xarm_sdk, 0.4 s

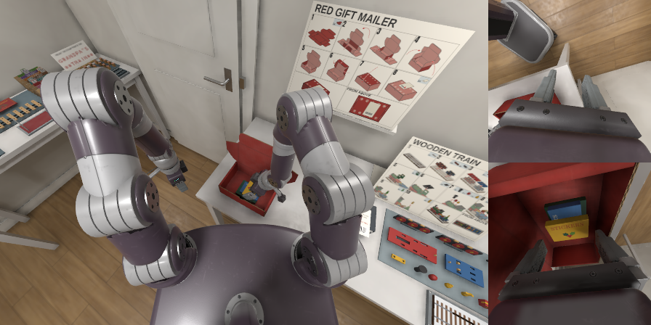R 354 -36 78, 25 35 -90, -86 51 -4, 94. L 340 252 146, 0 0 -100, 87 50 -1, 50. Base. Head 0 57. Camera 13 1 810, 54 0 -84, 0 -100 0
right.set_servo_cartesian([353.9, -35.9, 78.4, -177.6, 25.5, -119.7])
right.set_gripper_position(850)
left.set_servo_cartesian([340.1, 252.2, 146.4, -179.7, 0.1, 120.0])
left.set_gripper_position(454)
base.move(0.0, 0.0, 0.0)
head.move(0.0, 57.3)

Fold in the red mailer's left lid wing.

right.set_servo_cartesian([322.2, -73.8, 126.6, -173.0, 8.1, -113.0])
left.set_servo_cartesian([339.3, 252.3, 146.7, -179.8, 0.0, 120.0])
base.move(0.0, 0.1, 0.0)
